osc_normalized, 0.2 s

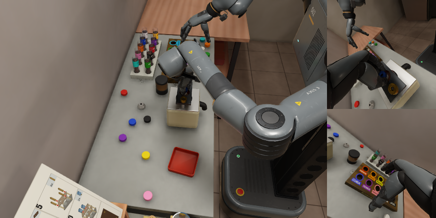R 489 -261 996, 0 0 -100, 100 0 0, 96, tips 17 -13 122, 29 106 123, 6 107 125, -18 107 121. L 508 47 977, 0 2 -100, 23 97 2, 16, tips 17 -29 123, 25 -61 124, 6 -61 124, -13 -41 59. Base. Camera 472 716 1642, 12 -64 -76, -99 -16 -2

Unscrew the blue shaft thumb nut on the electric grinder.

[0.000, 0.000, 0.000, 0.000, 0.000, 0.000, -1.00, 0.000, 0.000, 0.000, 0.000, 0.000, 0.000, 0.000, 0.000, 0.000, 0.000, 0.000, 0.000, 0.004, 0.002, -0.005, 0.010, 0.004, 0.585, 0.98, 0.000, 0.000, 0.000, 0.000, 0.000, 0.000, 0.000, 0.000, 0.000, 0.000, -0.006, -0.011, 0.000, 0.000, 0.000]
